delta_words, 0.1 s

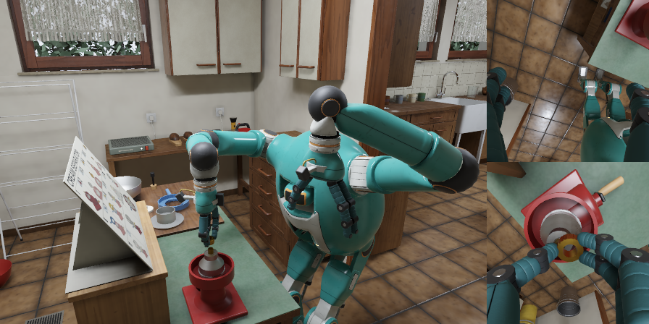R -102 476 769, 0 100 0, 14 0 99, 20, tips 0 -18 145, 12 18 146, -12 19 146. L 157 329 615, 0 100 1, -68 -1 74, 126, tips 0 75 145, 12 -74 147, -12 -74 147. Base. Camera 685, 0 32 95, 100 1 0

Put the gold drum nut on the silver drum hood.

R right 6 down 3 near 13 tipaway 0 close 15t500514495i500488496m500489496 L right 0 B500500500
